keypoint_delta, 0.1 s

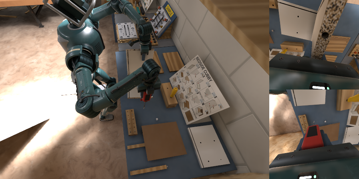R 69 588 337, 0 100 -2, 98 0 20, 42. L 63 602 638, 1 100 2, -4 -2 100, 16. Base. Camera 1712, 1 85 53, 100 -1 0

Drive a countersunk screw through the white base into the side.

R499499500522500505480500496 L500497501500500480499499512 B500500500
